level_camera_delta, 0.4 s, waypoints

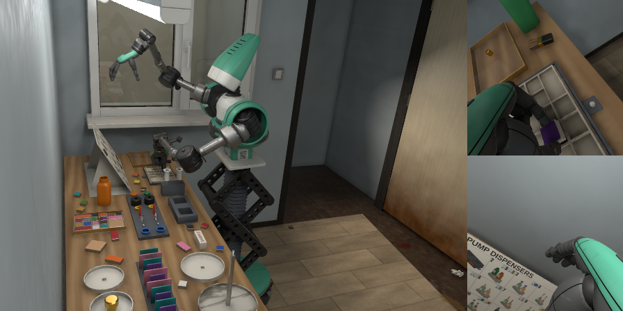R -477 411 1947, 0 100 0, -95 0 -33, 96, tips 15 -12 123, 21 106 124, 4 106 125, -13 107 122, -28 104 102. L -294 896 2009, 18 98 -12, 35 -18 -92, 13, tips 16 -26 124, 16 -64 126, 6 -45 63, -10 -42 56, -22 -42 51. Base. Camera 933, 3 36 93, 100 -9 0

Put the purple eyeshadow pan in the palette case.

R500500500t500500500 L496502501503500501487t501488497i501511497m500500500r500500500l500500500
